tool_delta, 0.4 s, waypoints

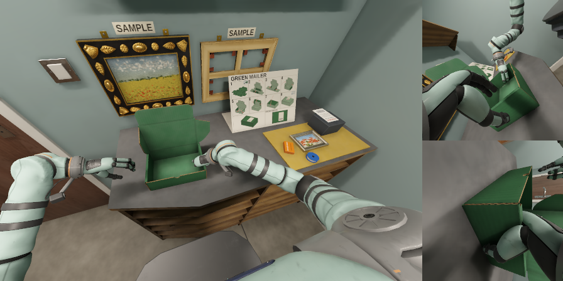R -33 551 365, -3 84 54, -98 8 -18, 4, tips 10 29 103, 18 45 103, 3 47 102. L -293 452 252, 40 90 18, -82 44 -36, 44, tips 13 -11 105, 18 -67 105, 4 -68 105. Base. Head -18 44. Camera 567, 2 74 67, 100 -2 0

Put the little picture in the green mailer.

R494500488501498500506t500497500i502503500m500503500 L499501501500500500501t500500500i500500500m500500500 B500500500
